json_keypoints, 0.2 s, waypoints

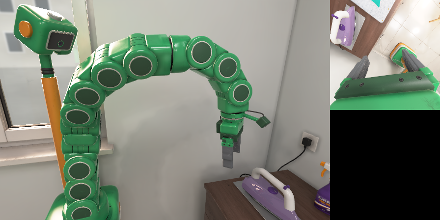R 558 -169 361, 8 -6 -100, -72 -70 -2, 94. Camera 231 -617 674, 21 93 -29, 97 -22 0
{"arm": {"points": [548.7, -162.4, 480.3, 598.8, -129.6, 361.7, 516.9, -208.9, 360.0]}}

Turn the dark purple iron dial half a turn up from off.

{"arm": {"points": [582.5, -157.3, 439.4, 646.7, -124.9, 327.7, 555.8, -192.4, 314.1]}}
